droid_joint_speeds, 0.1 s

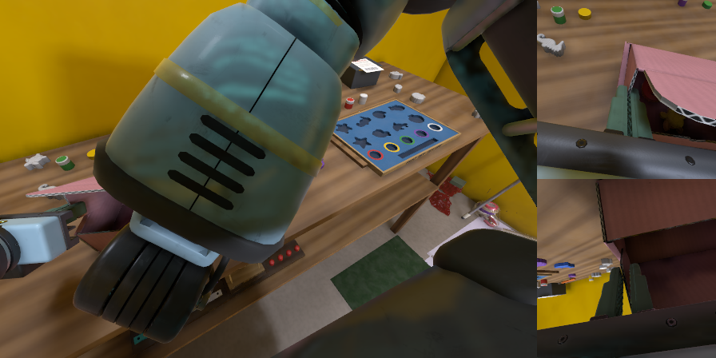R joints 161 -4 -119 123 -109 86 142, 466 -23 106, 77 -24 -59, 28 96 -1, 10. L joints 134 58 -104 138 35 -63 78, 530 176 107, 78 -24 -58, -31 -95 -3, 2. Torso joints 307. Base. Head -24 48. Camera 217 -31 405, 61 -27 -74, -41 -91 0

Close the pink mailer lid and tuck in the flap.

[-0.01, 0.00, 0.02, 0.00, 0.00, 0.02, -0.01, 0.77, 0.00, 0.02, -0.01, 0.00, 0.00, 0.02, 0.00, 1.00, 0.000, 0.000, 0.000, 0.00, 0.00, 0.00]
